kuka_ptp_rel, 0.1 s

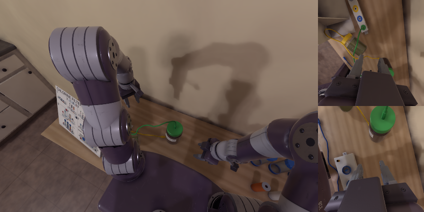R joints -13 -4 35 141 -79 -20 9, 258 -65 198, 13 38 -92, 99 -9 10, 50. L joints 29 11 -1 127 2 44 28, 318 328 293, -2 -3 -100, 85 -53 0, 44. Torso joints 804. Base. Camera 6 31 830, 53 25 -81, 42 -91 0

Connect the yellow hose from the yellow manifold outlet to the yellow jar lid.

R: PTP_REL {A1 -3.27, A2 1.09, A3 3.22, A4 -3.50, A5 2.58, A6 -2.48, A7 -2.03}
